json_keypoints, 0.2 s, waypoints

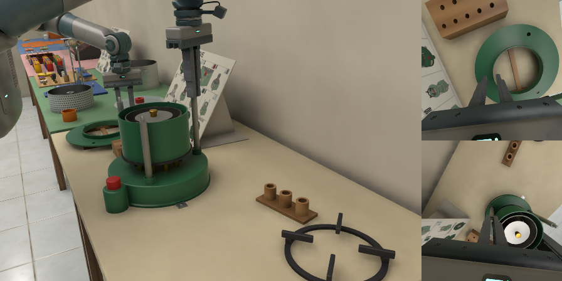R 535 71 1027, 0 0 -100, -77 -64 0, 8. L 378 468 858, 0 0 -100, -100 0 0, 26. Base. Camera 321 -879 1274, 24 90 -37, 96 -28 -5
{"right": {"points": [534.9, 71.5, 1146.8, 545.7, 79.9, 1026.8, 524.4, 62.2, 1026.8]}, "left": {"points": [378.2, 468.2, 977.6, 354.9, 468.3, 857.6, 401.4, 468.2, 857.6]}, "base": [0.0, 0.0, 0.000]}

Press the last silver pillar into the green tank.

{"right": {"points": [534.1, 71.8, 1130.9, 541.9, 77.8, 1010.9, 526.5, 65.1, 1010.9]}, "left": {"points": [378.1, 468.3, 977.6, 354.8, 468.4, 857.6, 401.2, 468.3, 857.6]}, "base": [0.0, -0.1, 0.000]}
